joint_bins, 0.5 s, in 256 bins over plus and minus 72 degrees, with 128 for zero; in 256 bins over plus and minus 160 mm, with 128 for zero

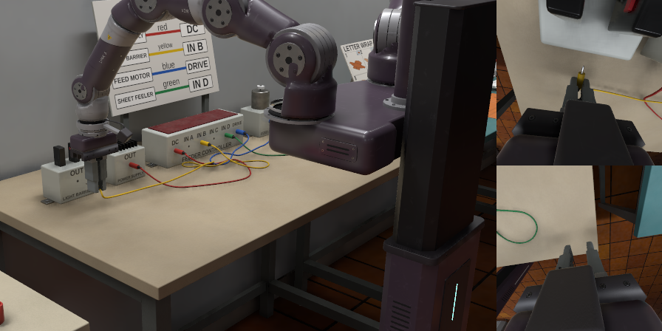R joints 72 63 15 50 1 52 -71, 234 -701 104, 1 0 -100, -1 -100 0, 28. L joints 11 64 9 72 0 35 -12, 538 281 51, -1 0 -100, -1 -100 0, 11. Torso joints 822. Base. Camera -628 1194 613, 59 -74 -33, -78 -63 2

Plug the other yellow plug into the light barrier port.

128 128 128 128 128 128 128 77 128 130 127 125 129 130 128 0 128 128 128 128
